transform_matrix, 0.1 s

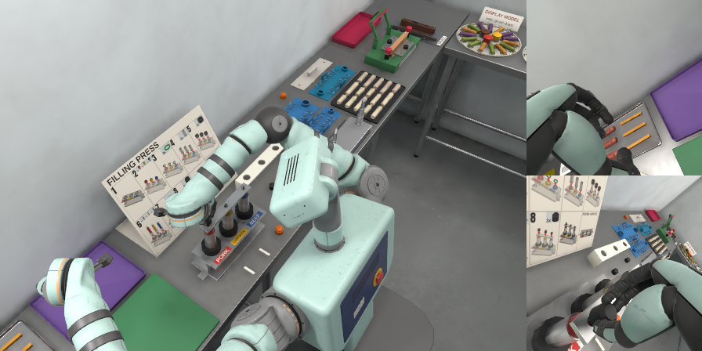R 406 56 238, 2 -3 -100, 26 -97 3, 17, tips 12 25 104, 20 54 105, 5 55 105. L 452 440 334, 0 0 -100, -97 -26 0, 21, tips 14 -16 90, 14 -62 92, 5 -37 63. Base. Camera -123 524 1181, 39 -54 -75, -81 -59 0
right matrix: 0.966 0.259 0.015 0.406 0.260 -0.965 -0.026 0.056 0.008 0.029 -1.000 0.238; gripper: 0.017; thumb: 0.012 0.025 0.104; index: 0.020 0.054 0.105; middle: 0.005 0.055 0.105
left matrix: 0.260 -0.966 0.002 0.452 -0.966 -0.260 -0.001 0.440 0.002 -0.001 -1.000 0.334; gripper: 0.021; thumb: 0.014 -0.016 0.090; index: 0.014 -0.062 0.092; middle: 0.005 -0.037 0.063
base: 0.000 0.000 0.000

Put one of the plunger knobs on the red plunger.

right matrix: 0.966 0.260 0.015 0.405 0.260 -0.965 -0.024 0.056 0.009 0.027 -1.000 0.232; gripper: 0.002; thumb: 0.013 0.040 0.099; index: 0.019 0.047 0.103; middle: 0.005 0.047 0.102
left matrix: 0.260 -0.966 0.003 0.452 -0.966 -0.260 0.000 0.440 0.001 -0.003 -1.000 0.334; thumb: 0.014 -0.016 0.091
